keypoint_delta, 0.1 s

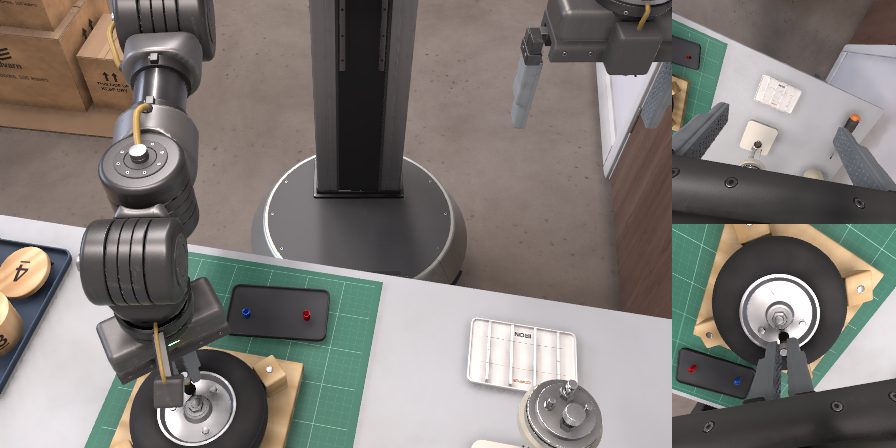R -168 658 322, 0 100 0, -87 0 -50, 8. L 226 418 464, 0 100 0, 100 0 -1, 110. Camera 1554, -1 78 62, 100 1 0

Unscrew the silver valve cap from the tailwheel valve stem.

R500500500488501501512500498 L500500500
